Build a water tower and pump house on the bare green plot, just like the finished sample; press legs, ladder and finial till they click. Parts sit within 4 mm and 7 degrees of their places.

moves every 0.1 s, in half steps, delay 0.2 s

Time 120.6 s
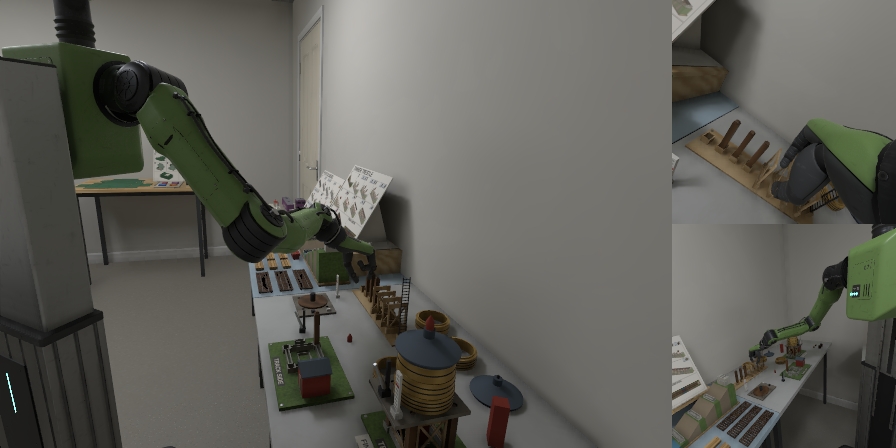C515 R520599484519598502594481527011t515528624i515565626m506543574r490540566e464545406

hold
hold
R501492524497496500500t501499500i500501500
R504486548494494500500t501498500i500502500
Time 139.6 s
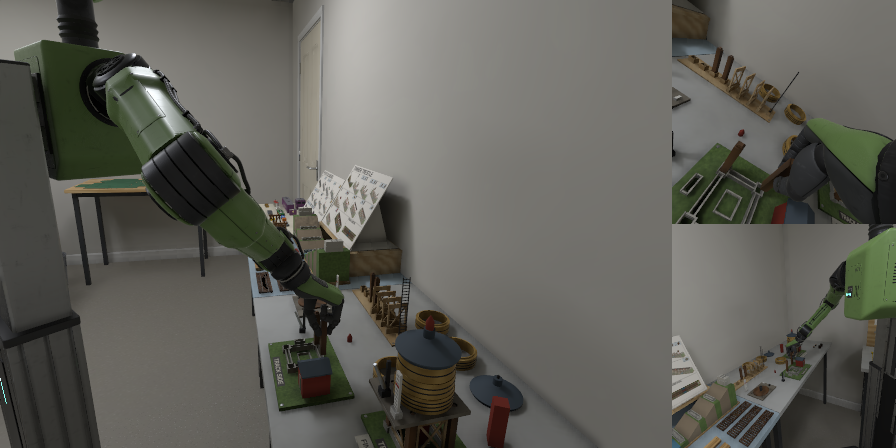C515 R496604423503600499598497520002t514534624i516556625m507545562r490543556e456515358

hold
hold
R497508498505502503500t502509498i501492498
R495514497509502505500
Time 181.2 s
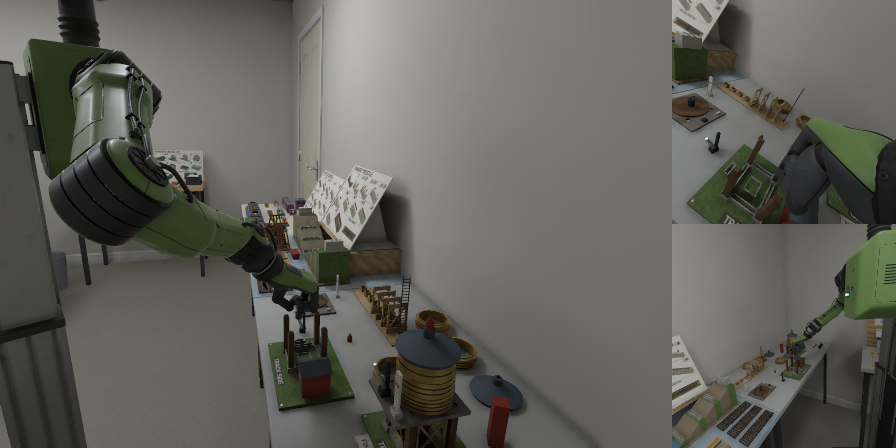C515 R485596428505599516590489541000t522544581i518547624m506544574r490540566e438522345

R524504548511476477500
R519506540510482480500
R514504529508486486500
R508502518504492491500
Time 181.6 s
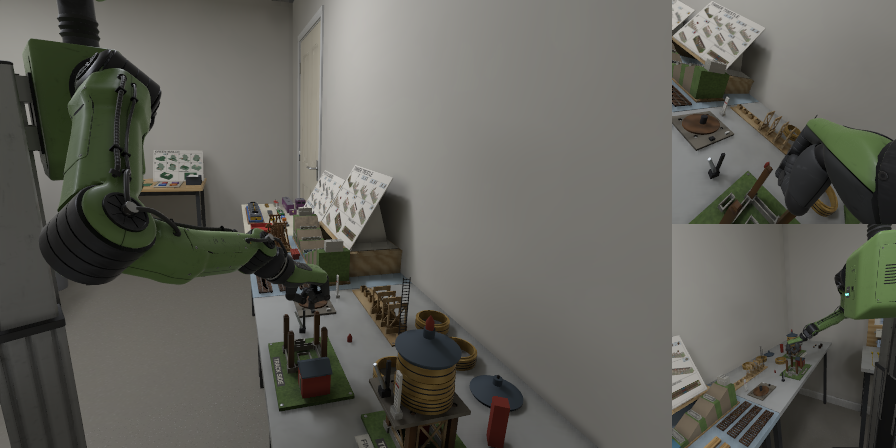C515 R490596437516596524580473554000t522544581i518547624m506544574r490540566e430535350

hold
hold
hold
R502512501502502501500
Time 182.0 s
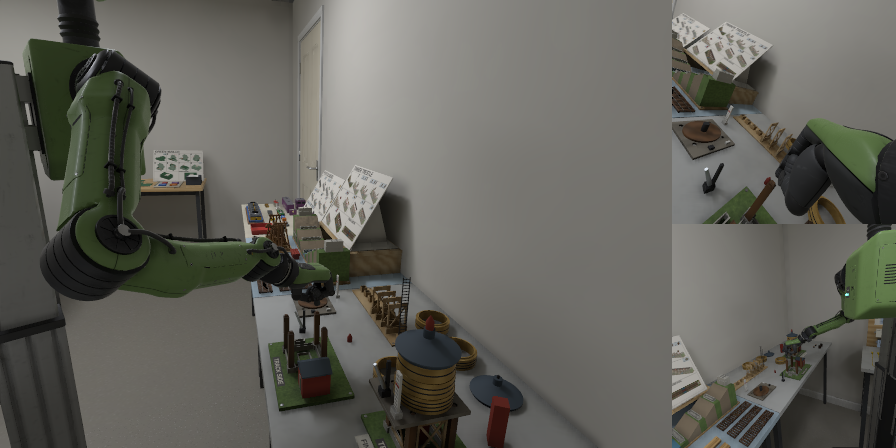C515 R491597440520594527575467557000t522544581i518547624m506544574r490540566e429537351

R502522501503504499500
R501522503
R500514500500502500500
R498510499
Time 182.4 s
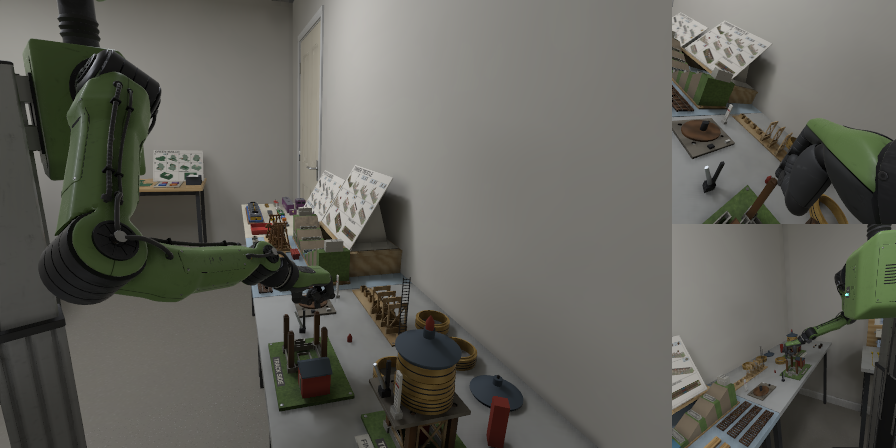C515 R492600440521594528576466555000t522544581i518547624m506544574r490540566e425541353

R500512496497502501500
R500514494
R499518491497502501500i499501500
R499522491497504503500
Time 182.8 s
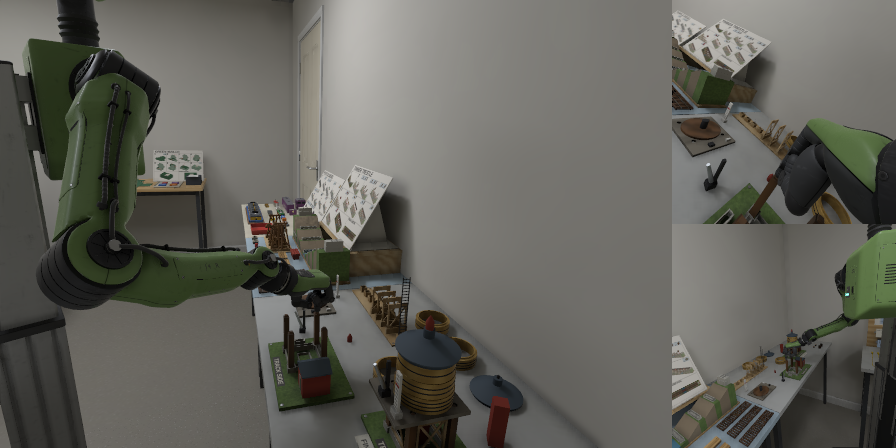C515 R491601440522594527577466554000t522544581i518547624m506544574r490540566e424543354

R498526488
R499526487i499502501
hold
hold
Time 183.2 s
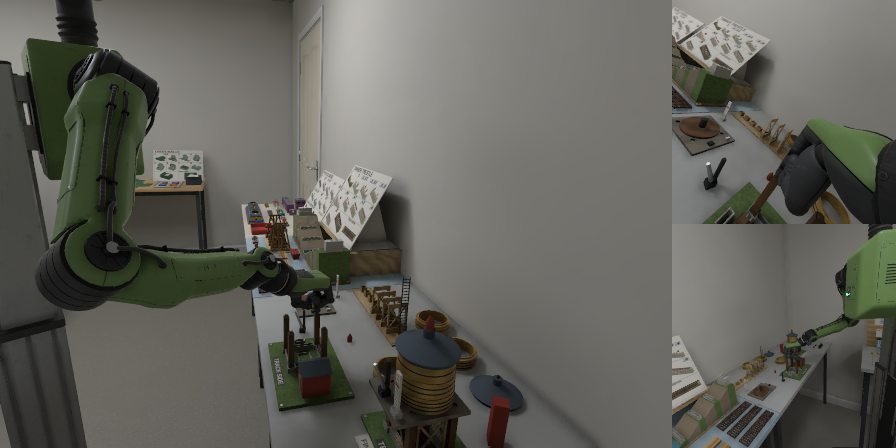C515 R491601440522594527577466554000t521544581i517548624m506544574r490540566e424543355

hold
R502514494497500501500i500499500
R503502499500498500500
R502496501500496500500
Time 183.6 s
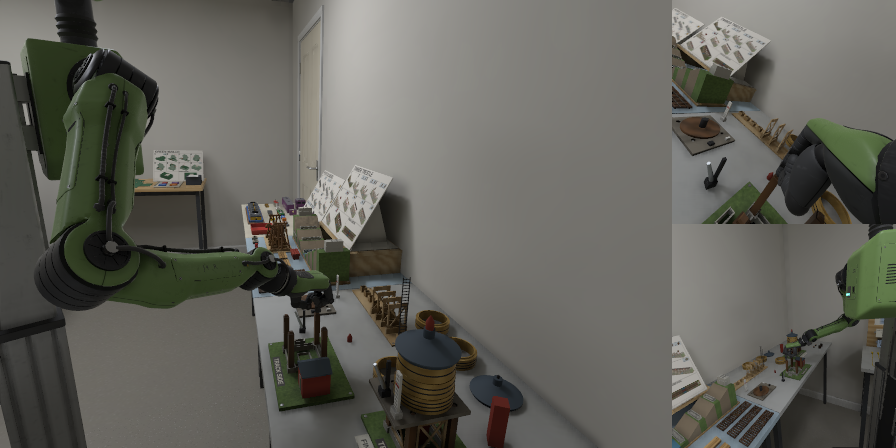C515 R491601440522594527577466554000t521544581i517548625m506544574r490540566e424543355

R500490500501494498500
R498478499498494499500
R500470500
R500478500
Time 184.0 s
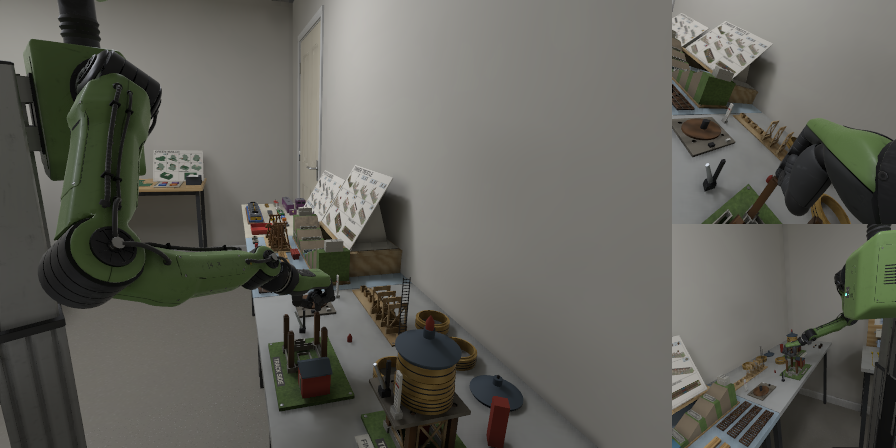C515 R492599440521594528575466557000t521544581i517547624m506544574r490540566e427540352

hold
hold
hold
B500500498
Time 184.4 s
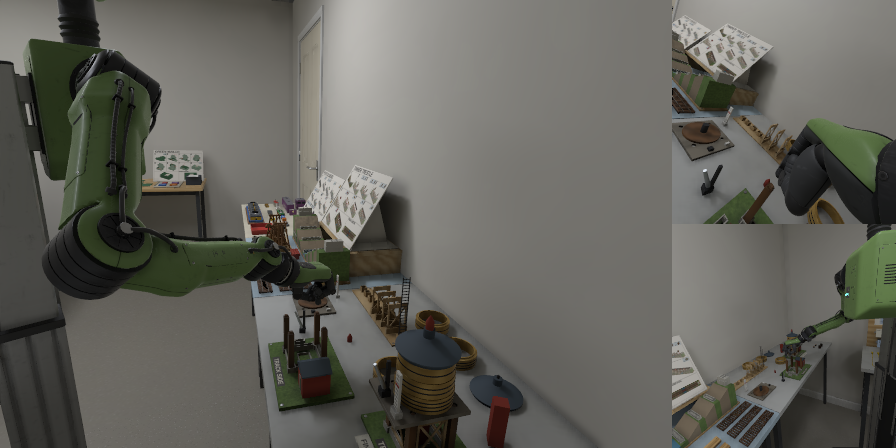C515 R492596440521594528575467557000t521544581i517547624m506544574r490540566e429537351

B500500489
B500500472
R501500498500500500500 B500500454
R499500497 B500500442
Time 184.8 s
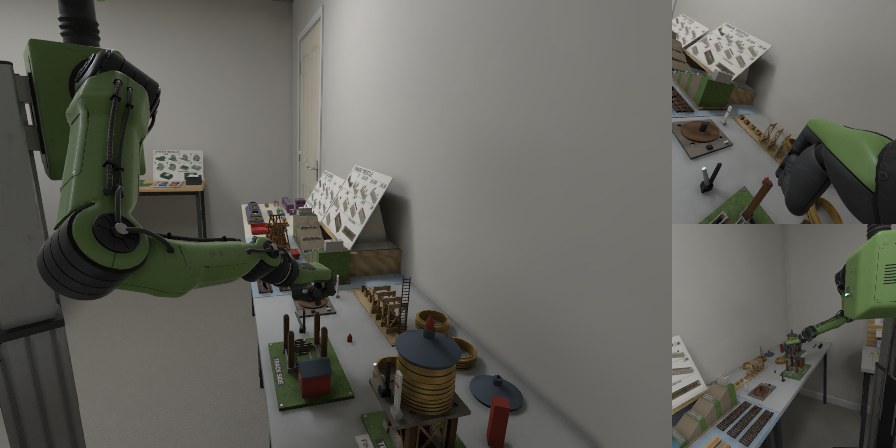C515 R492596436521594527577467555000t521544581i517547624m506544574r490540566e426537349

B500500440
B500500446
B500500460
B500500480
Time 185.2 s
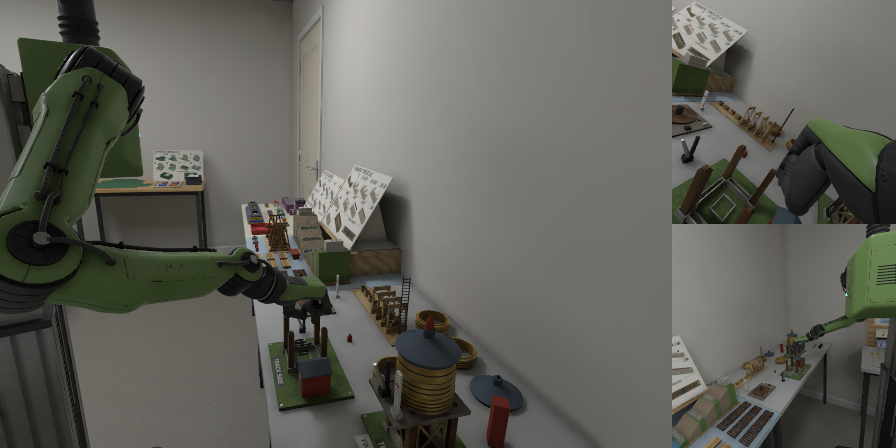C515 R490596414526594523585467541000t521544581i517547624m506544574r490540566e411537340

hold
R502500502
hold
hold
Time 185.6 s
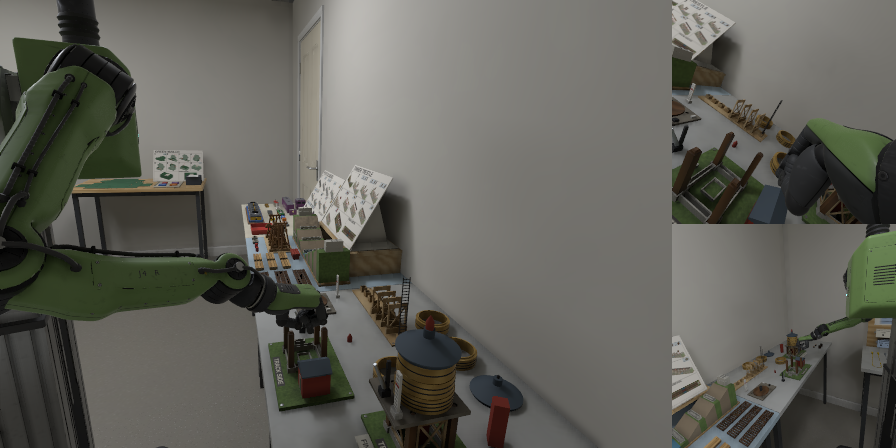C515 R489596410527594522586467538000t521544581i517547624m506544574r490540566e408537338

hold
R505496511502508500500
R511494524502516500500
R519496539500520500500
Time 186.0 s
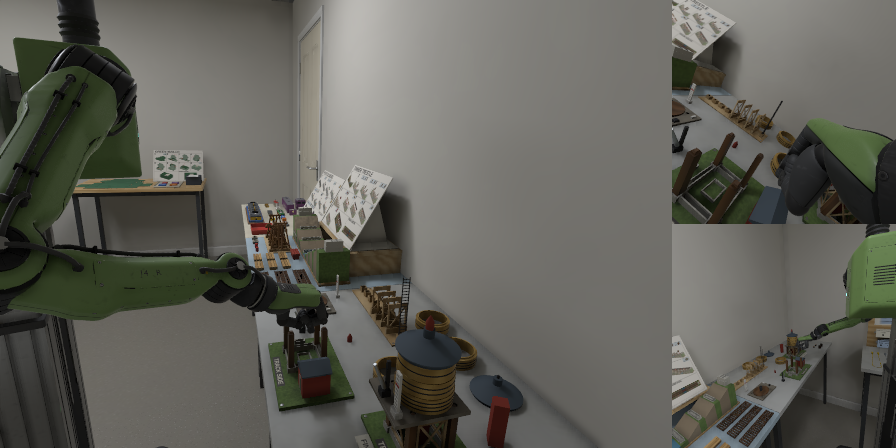C515 R490596411527594522587467536000t521544581i517547624m506544574r490540566e407538339

R525502552500520500500
R525506552500514500500
R520508541498508502500
R511504520
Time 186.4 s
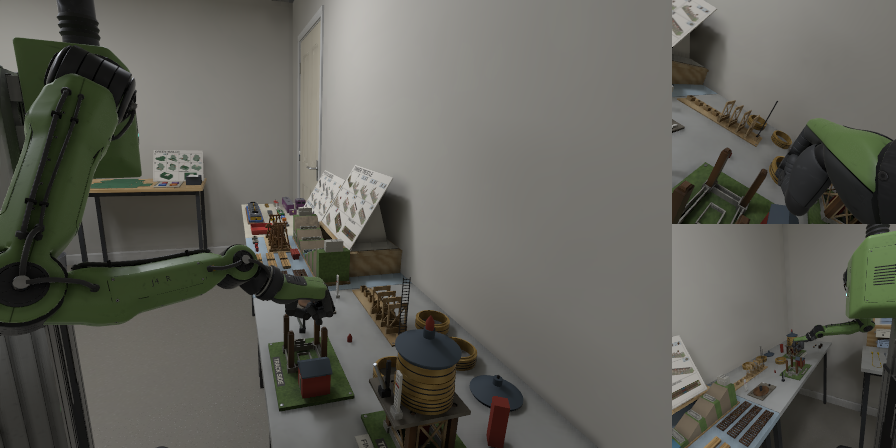C515 R494596420530594518591466524000t521544581i517547624m506544574r490540566e403554355

hold
R500500498
R500500500
R500502502
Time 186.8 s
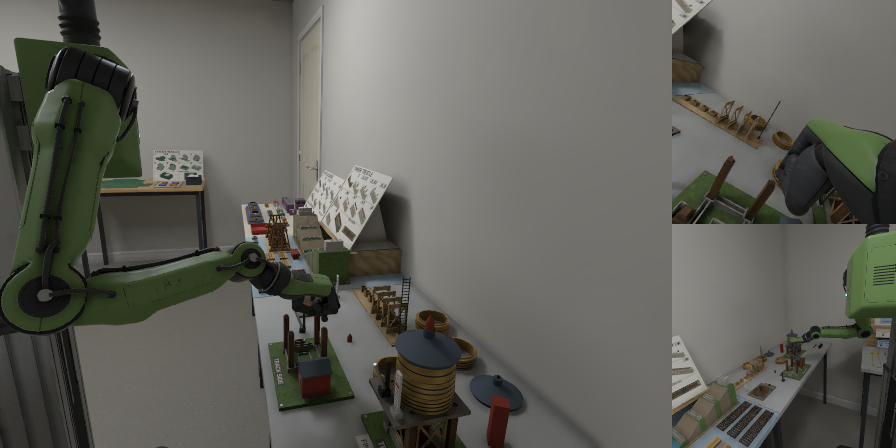C515 R496597422529594517592467523000t521544581i517547624m506544574r490540566e403558360

R502510502
R502520500
R502520498
R500516498
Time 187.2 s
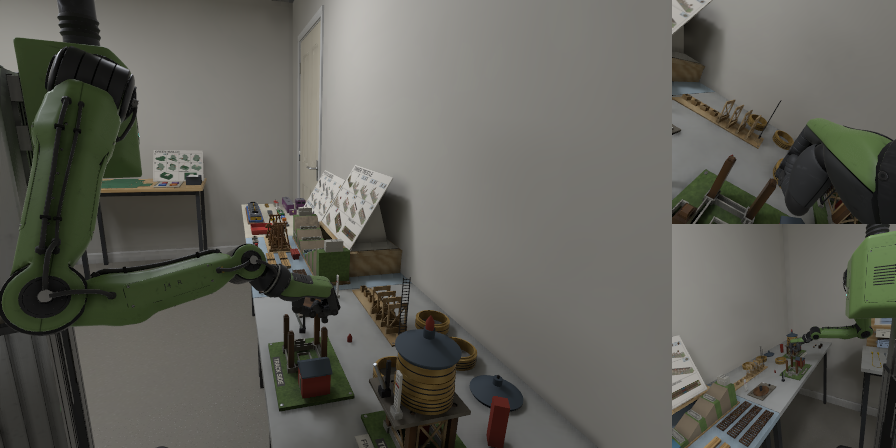C515 R496599423529594517592467523000t521544581i517547624m506544574r490540566e402559361

R500512500
R498512498
R499516496500500502500
R499522494497502504500
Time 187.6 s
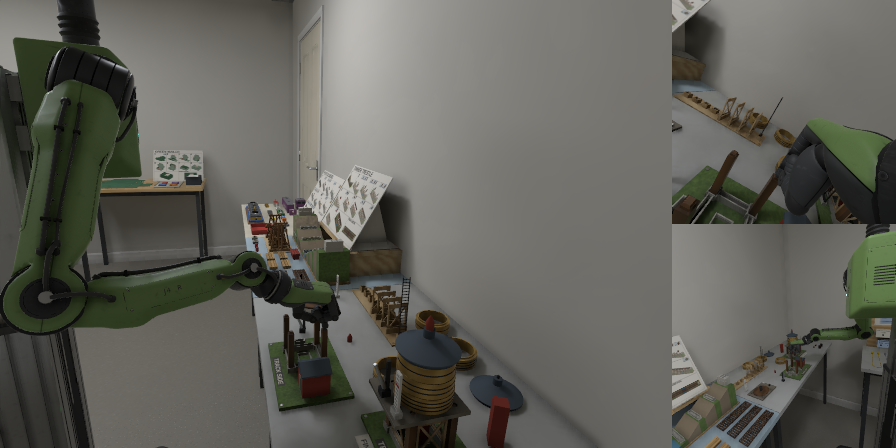C515 R496601423530594518591467524000t521544581i517548624m506544574r490540566e402559362

R497528493
R497532492497502506500
hold
hold
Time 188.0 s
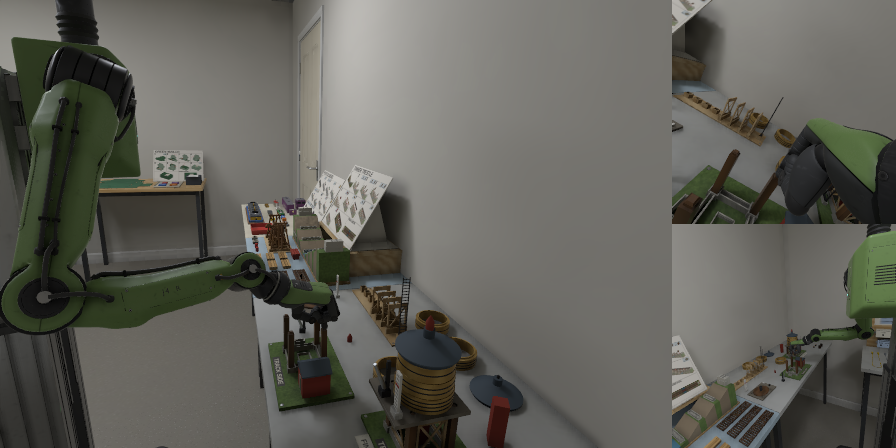C515 R495601423530594518591467523000t521544581i517549625m506544574r490540566e402559362

hold
R501516496497500504500i500499500
R502502498498500500500
R506488501
R504476501
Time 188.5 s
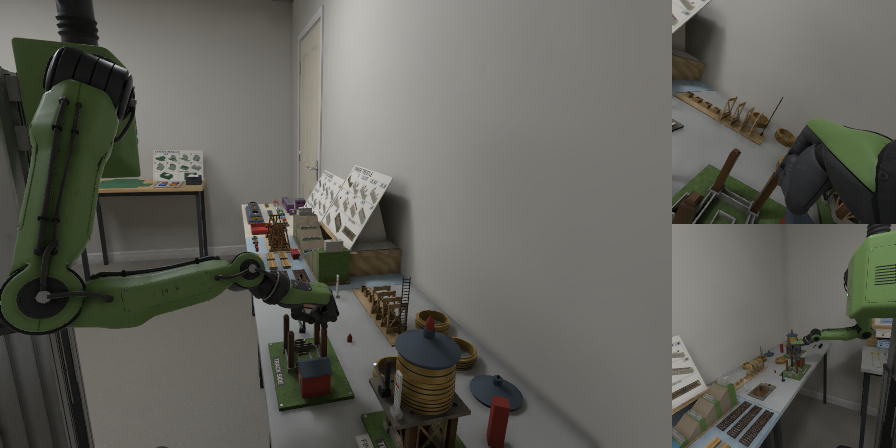C515 R496601423529594518591467524000t521544581i517549625m506544574r490540566e402559362

R500468502500500498500i500499500
R493470503
R485480506500498500500
R474490512500496500500i500501500
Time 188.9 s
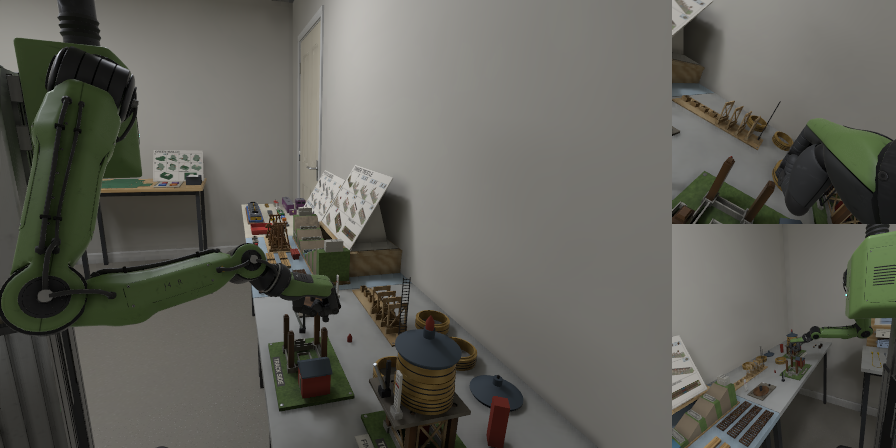C515 R496595423530594518591466524000t521544581i517547624m506544574r490540566e403557359

R454498526500492502500
R436504535500490502500
R427508542500488502500
R429510542500488500500i500502501
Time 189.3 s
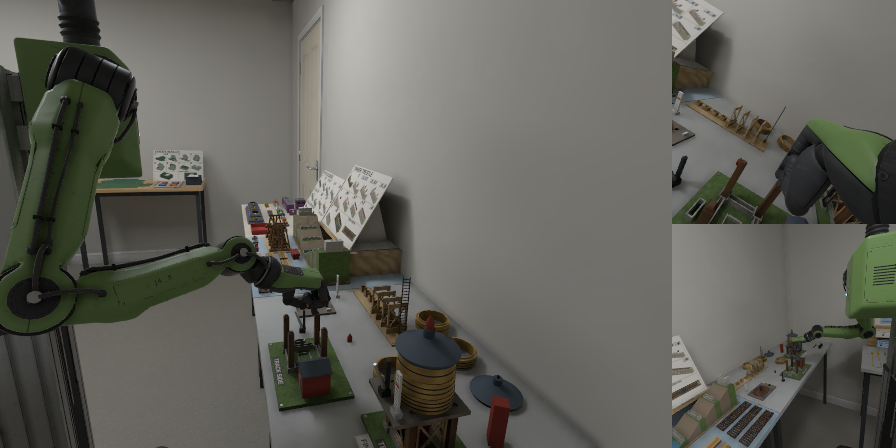C515 R487595428528594519590467528000t521544581i518546624m506544574r490540566e396559362

R443510534500492500500
R458510522500494500500
R476506511
hold
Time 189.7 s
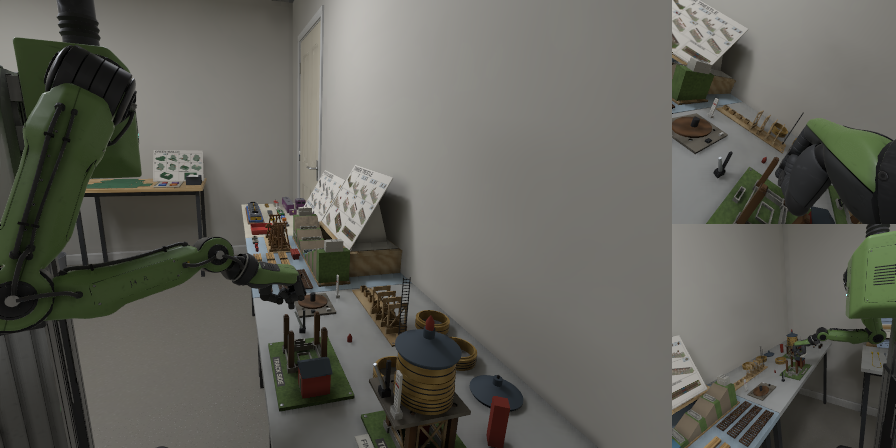C515 R475596435527594520588467534000t521544581i518548625m506544574r490540566e383562370

hold
hold
R498512500
R496524499502500498500
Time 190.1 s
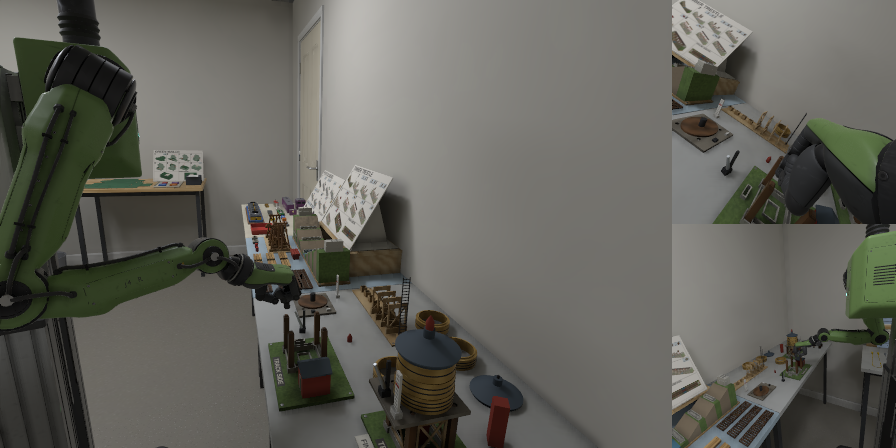C515 R474597435527594521588467534000t521544581i518548625m506544574r490540566e382562371

R498524500
R500518500500500500500
R500512500
R498516498498500502500i499500500
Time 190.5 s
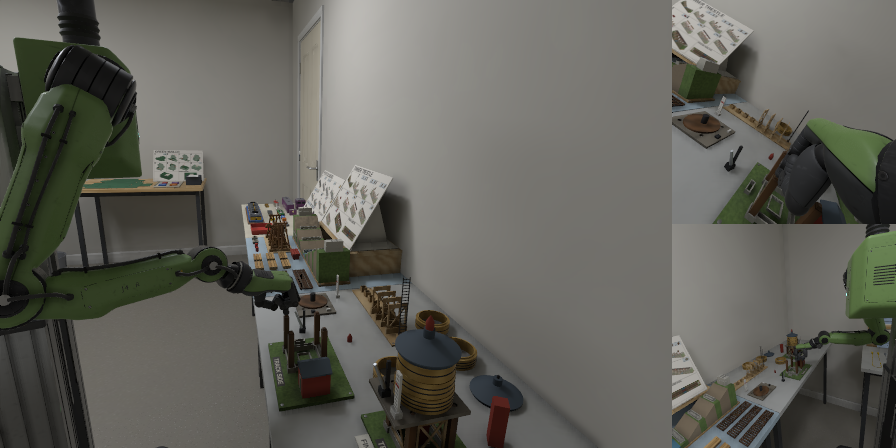C515 R474601435527594522588466534000t521544581i518548625m506544574r490540566e381562371

R499520496497502504500
R499526494497502506500
R499530494
R499536494495502505500
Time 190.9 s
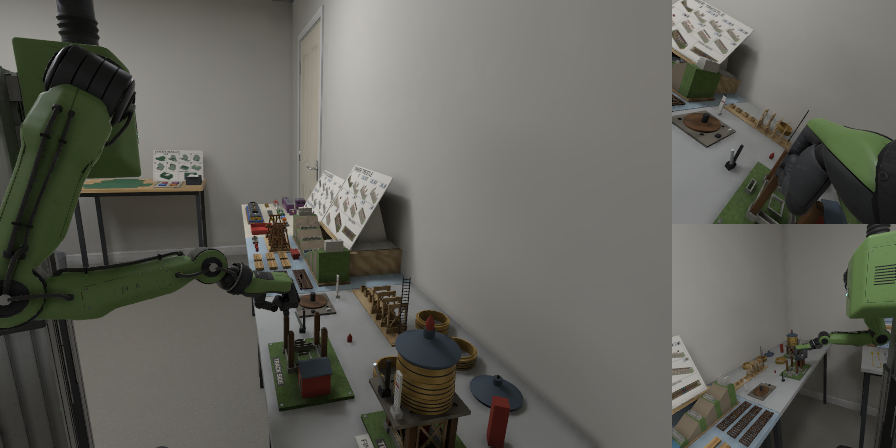C515 R474601435527594522588467534000t521544581i517548625m506544574r490540566e381562372

R499536494495502507500
hold
R499536492
hold
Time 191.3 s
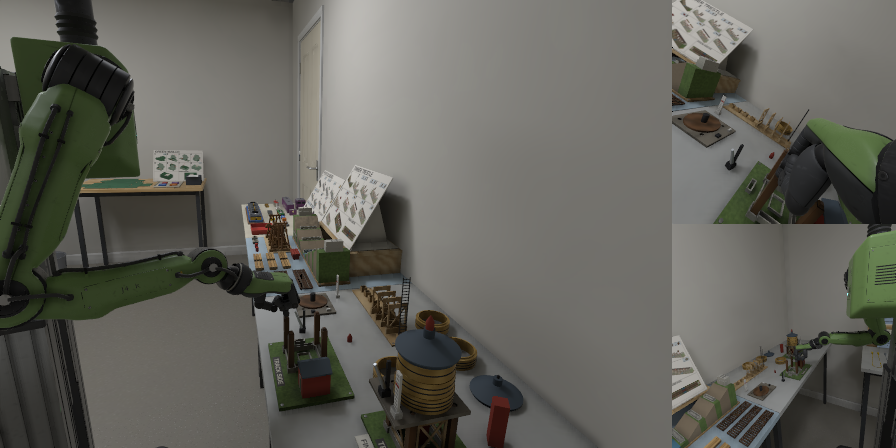C515 R473601435527594522588467534000t521544581i517548625m506544574r490540566e381562372

R499534494495500505500
R499520496497500504500
R500504498498498500500
R502488500
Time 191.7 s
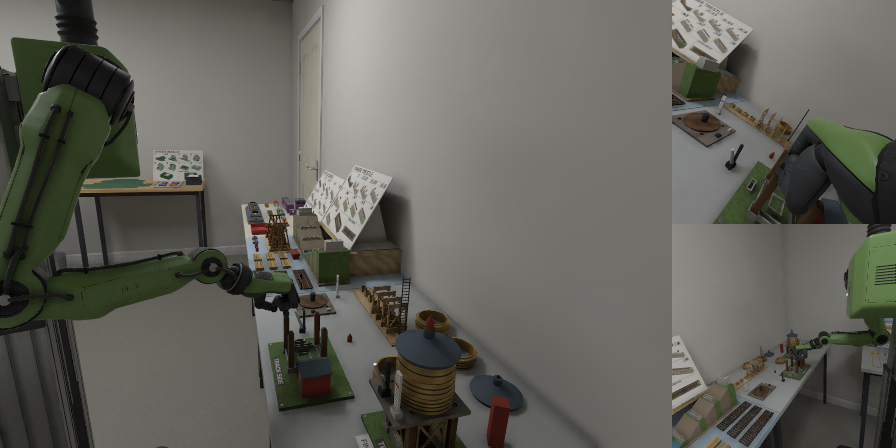C515 R473601435527594522588467534000t521544581i517549625m506544574r490540566e381562372

R502474500500500500500
R502466498502500498500
R501472492
R505484477
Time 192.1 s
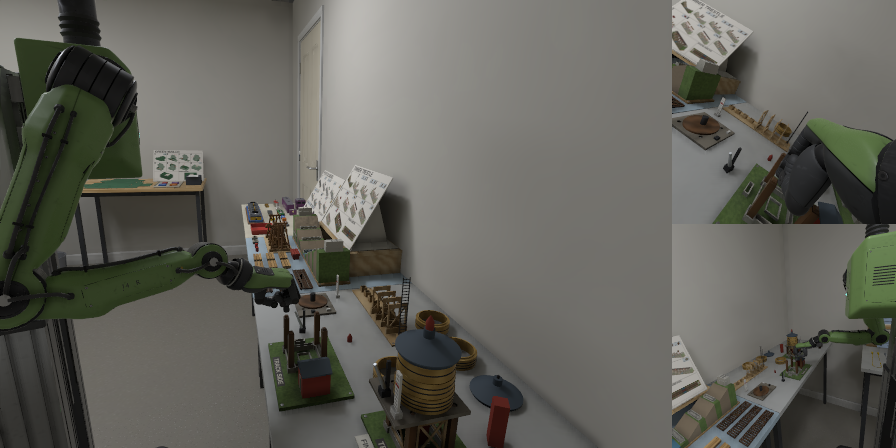C515 R474597435528594522588466534000t521544581i517548625m506544574r490540566e382561370

R510494459
R514502443500496502500
R518508434500494502500
R518510444500492502500
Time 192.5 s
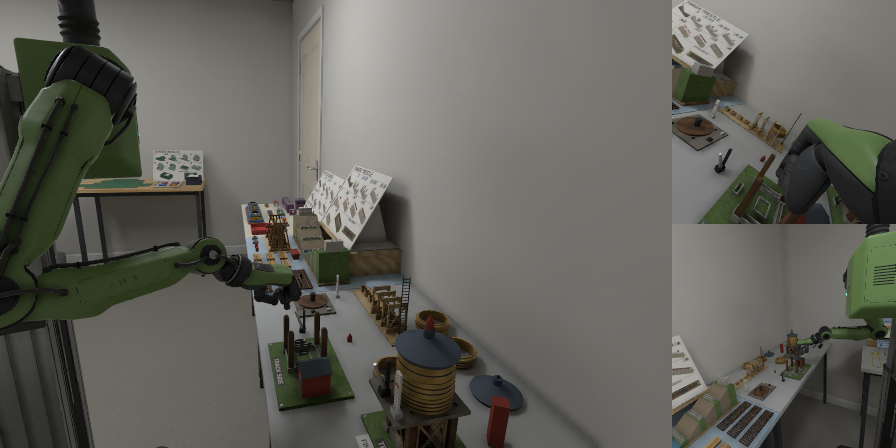C515 R475595427527594522587466536000t521544581i517548625m506544574r490540566e388554356

R516512462498492500500
R511508481
hold
hold
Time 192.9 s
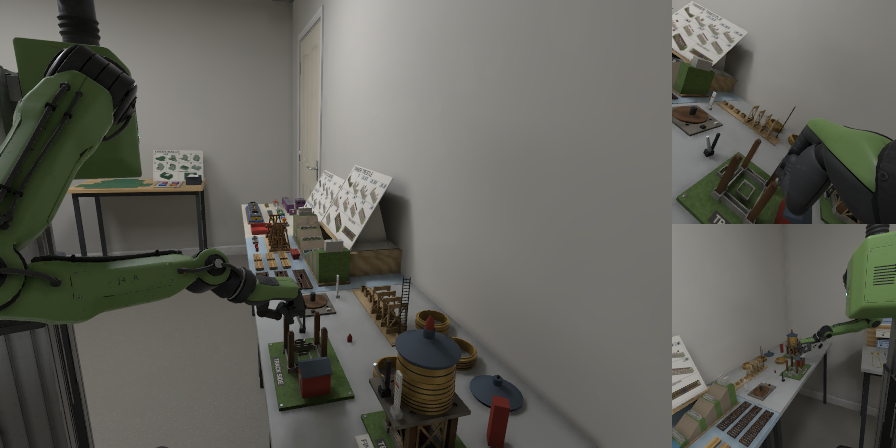C515 R479597418525594523585467540000t521544581i517548625m506544574r490540566e397544343

hold
R500512500500502500500
R502522500
R500522500500502500500
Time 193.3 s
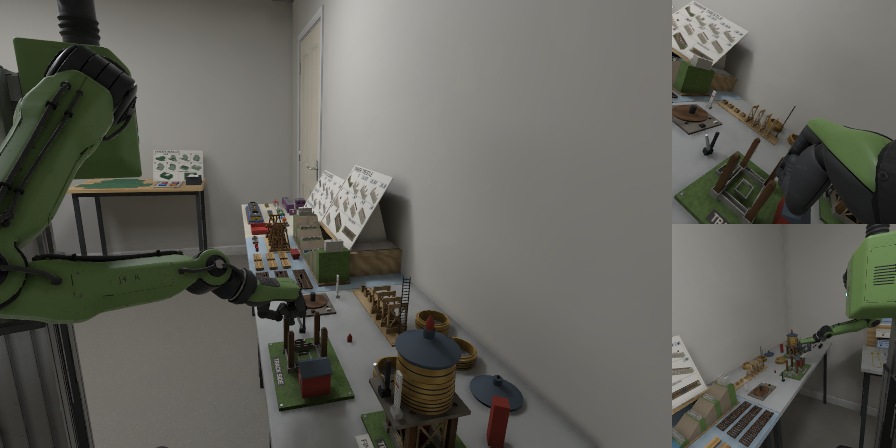C515 R478598418526594523586467540000t521544581i517548625m506544574r490540566e396544344

R500514500
R500510500498502500500
R500512498
R499516494498502502500
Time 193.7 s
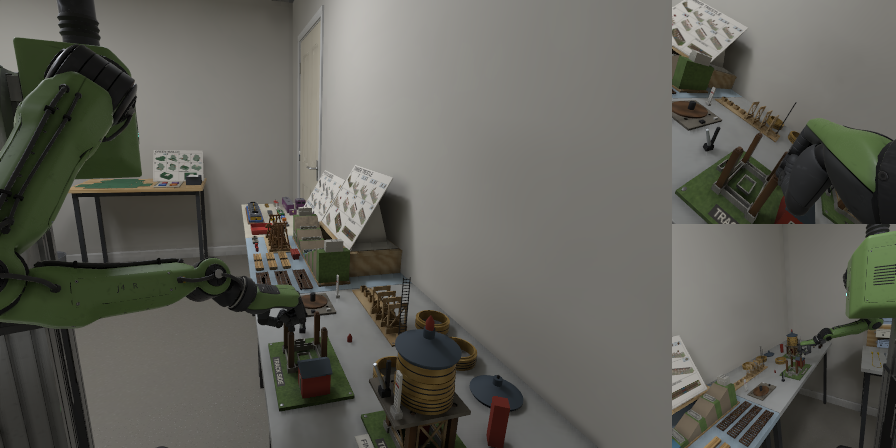C515 R479601418526594522586467539000t521544581i517548625m506544574r490540566e394547347

R497518492
R497522490497502504500
R498526488i500499500
R498528488
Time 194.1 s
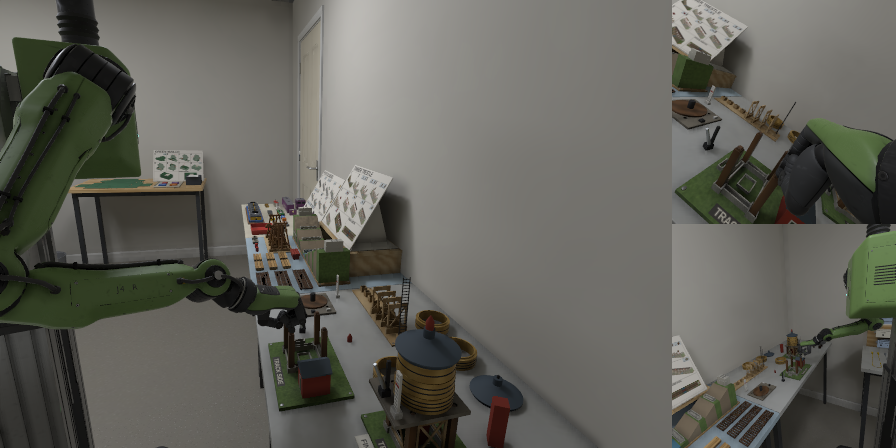C515 R479601418527594522586467538000t521544581i517548625m506544574r490540566e394547347

hold
R498526488495504505500
hold
Ri500498499
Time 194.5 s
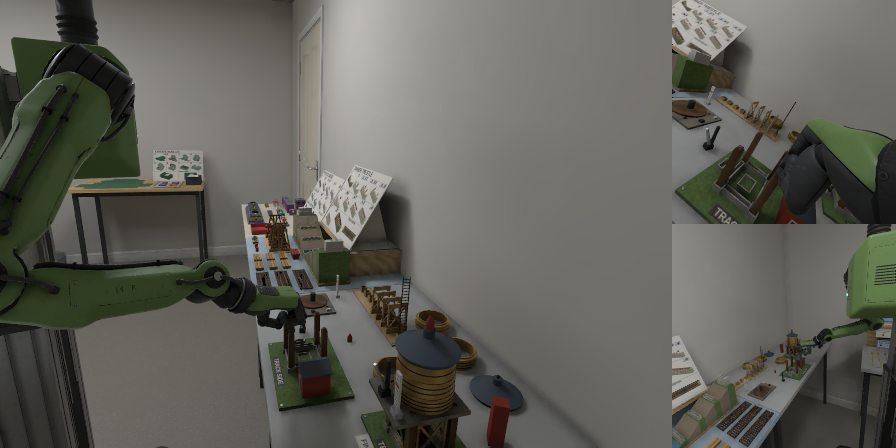C515 R478601418526594522587467538000t521544581i517549625m506544574r490540566e394548347

R497524490
R499516494498500502500i501497499
R500504498500498500500
R500494500500496500500i500498500
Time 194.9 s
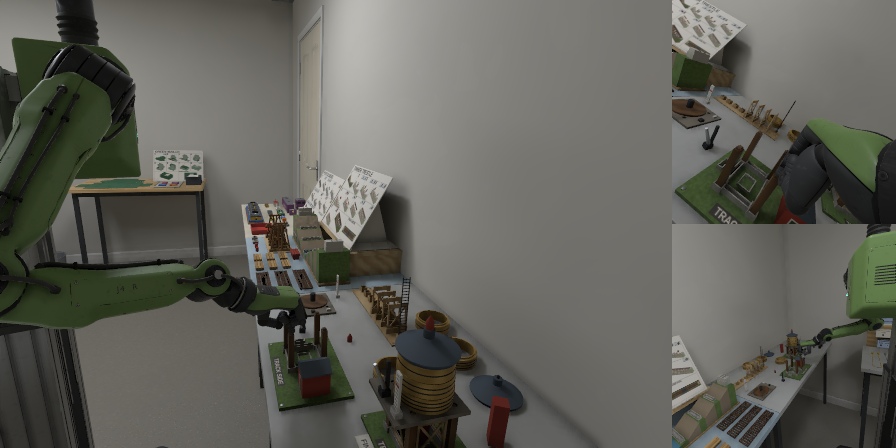C515 R479601418526594522587467538000t521544581i517548624m506544574r490540566e394548347

R500484500500496500500i500497499
R498476500500496500500i500499500
R498472502498496500500i500501500
R500482502i500502501
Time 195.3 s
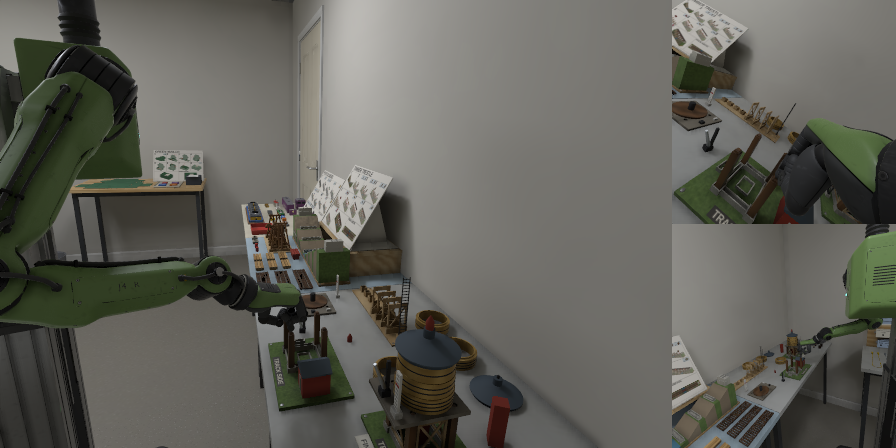C515 R479598418526594523585467540000t521544581i518546624m506544574r490540566e396545344

R500494500
hold
hold
Ri500501500
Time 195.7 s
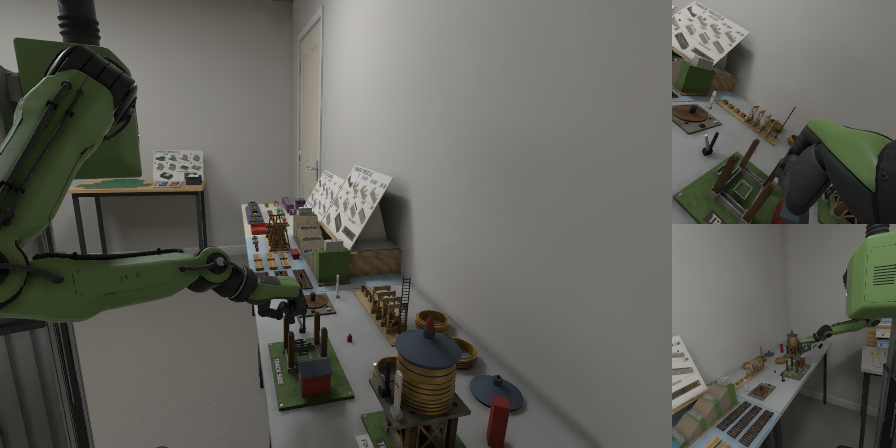C515 R479596418526594522585467541000t521544581i518548625m506544574r490540566e398543343

Rt499500508i499509503m500500504
Rt498492529i500528505m499504522
Rt495467542i502541503m499528543
Rt495449531i506544497m500552542
Rt497456512i506530495m501554524
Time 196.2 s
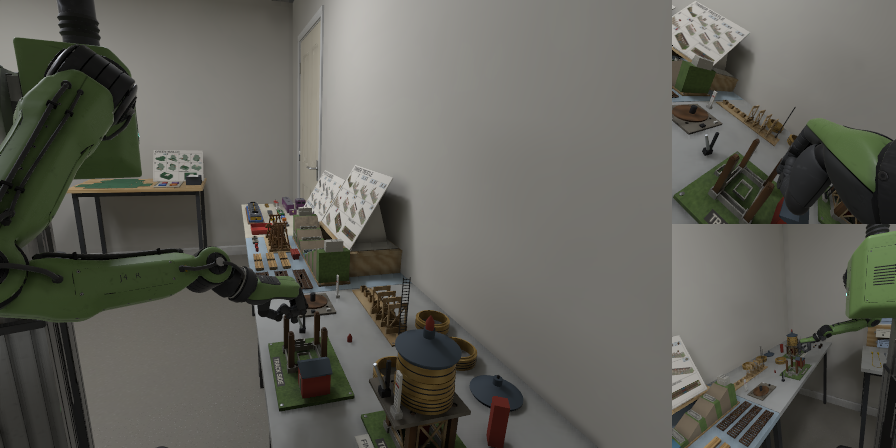C515 R479596418526594522585467541000t520541602i517568629m505545591r490540566e398543343

Rt499474499i504516496m501534506
Rm501515500
hold
hold
